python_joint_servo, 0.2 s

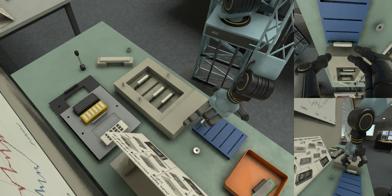R joints -38 31 -26 114 -7 46 36, 607 83 114, -6 -34 -94, 96 -27 4, 48, tips 0 -47 176, 30 41 178, 0 24 175, -30 126 155. Torso joints 480. Base. Camera 1115 100 899, -46 -29 -84, -50 87 -3
arm.servo_j([-0.662, 0.544, -0.448, 1.996, -0.130, 0.801, 0.632])
arm.gripper.move(0.048)
arm.move_thumb(0.000, -0.047, 0.176)
arm.move_index(0.030, 0.041, 0.178)
arm.move_middle(0.000, 0.024, 0.175)
arm.move_ring(-0.030, 0.126, 0.155)
torso.move(0.480)
base.move(0.000, 0.000, 0.000)

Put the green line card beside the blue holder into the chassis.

arm.servo_j([-0.657, 0.547, -0.447, 1.993, -0.129, 0.797, 0.628])
arm.gripper.move(0.049)
arm.move_thumb(0.000, -0.049, 0.176)
arm.move_middle(0.000, 0.024, 0.176)
